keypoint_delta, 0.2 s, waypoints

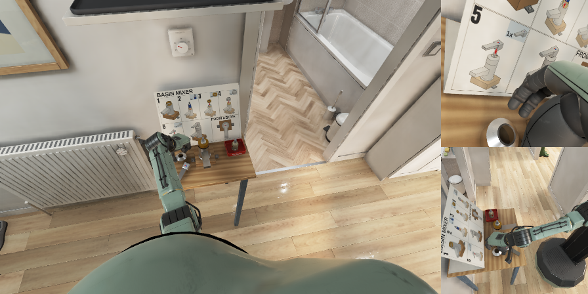R -203 853 610, 0 100 0, 44 0 90, 66, tips 20 13 149, 31 99 150, 8 99 150, -13 48 80. Camera 1758, 0 80 61, 100 0 0

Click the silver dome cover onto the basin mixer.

R500516500500501499500501499t500500500i500500500m500500500r500500500
